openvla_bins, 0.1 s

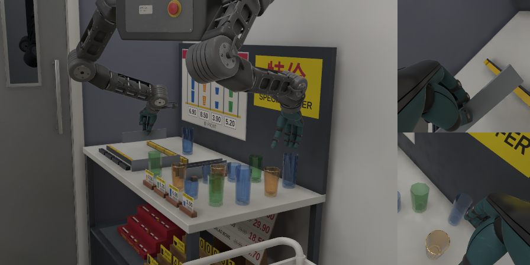R 268 38 1443, -26 95 20, 56 -2 83, 96, tips 15 -12 123, 21 106 124, 4 106 125, -13 107 122. L -234 -1 2012, -20 95 25, 40 31 -86, 0, tips 15 -40 124, 23 -54 125, 7 -53 125, -10 -42 56. Base. Camera 519, 1 -98 -20

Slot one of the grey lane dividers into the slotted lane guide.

128 128 128 128 128 128 255 128 128 128 128 128 128 128 128 128 128 128 128 120 130 140 126 126 128 0 128 128 128 128 128 128 128 128 128 128 128 128 128 128 128
